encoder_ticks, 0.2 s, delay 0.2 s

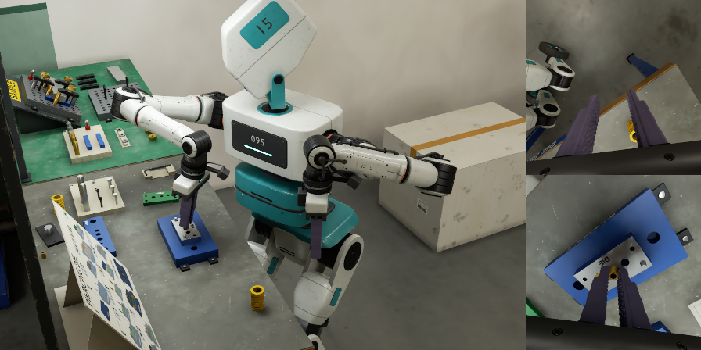R joints 110 20 -95 110 -75 96 -18, 373 -78 926, 6 -20 -98, 96 28 0, 14. L joints 139 72 -111 114 114 -108 -14, 350 350 1018, 0 0 -100, 84 55 1, 39. Torso joints 272. Base. Camera 1433 1108 1994, -66 -56 -51, -64 77 -2
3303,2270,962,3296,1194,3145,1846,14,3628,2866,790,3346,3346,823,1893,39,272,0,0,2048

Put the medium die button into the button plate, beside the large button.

3297,2270,958,3300,1186,3139,1848,0,3628,2866,790,3346,3346,823,1893,40,272,0,0,2048
